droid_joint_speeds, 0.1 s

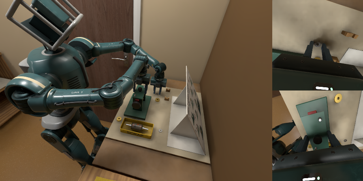R joints 91 -9 -87 70 -90 94 -6, 429 126 155, 0 -1 -100, 100 -9 0, 62. L joints 86 44 -102 77 -90 75 -61, 540 282 34, 1 0 -100, 100 -9 1, 29. Torso joints 442. Base. Camera 512 -564 715, -12 77 -63, 99 17 2

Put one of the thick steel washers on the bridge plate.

[0.00, 0.00, 0.00, 0.00, 0.00, 0.00, 0.00, 0.52, 0.00, 0.00, 0.00, 0.00, 0.00, 0.00, 0.00, 0.74, 0.000, 0.000, 0.000, 0.00]
